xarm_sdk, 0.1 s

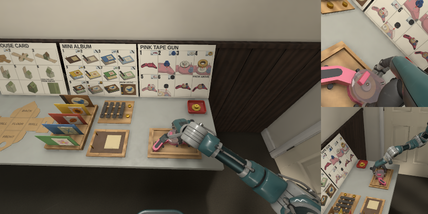R 460 -84 37, 0 0 -100, 99 17 0, 62, tips 14 7 124, 23 84 125, 6 84 125, -11 43 56, -22 41 51. Base. Head 0 52. Camera 127 -4 685, 62 0 -79, 0 -100 0
arm.set_servo_cartesian([459.8, -83.5, 37.1, 179.9, -0.2, 99.9])
arm.set_gripper_position(552)
arm.move_thumb(14.1, 7.0, 124.3)
arm.move_index(23.4, 84.3, 125.4)
arm.move_middle(5.9, 84.4, 125.2)
arm.move_ring(-10.5, 43.0, 56.0)
arm.move_little(-21.8, 41.4, 50.7)
base.move(0.0, 0.0, 0.0)
head.move(0.0, 51.9)

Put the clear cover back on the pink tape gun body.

arm.set_servo_cartesian([459.4, -83.5, 35.5, 180.1, -0.2, 99.9])
arm.set_gripper_position(420)
arm.move_thumb(16.8, 37.5, 119.5)
arm.move_index(22.3, 68.6, 124.1)
arm.move_middle(6.3, 70.7, 122.6)
arm.move_ring(-9.9, 42.6, 55.8)
arm.move_little(-21.0, 40.6, 51.1)
base.move(0.1, 0.1, 0.0)
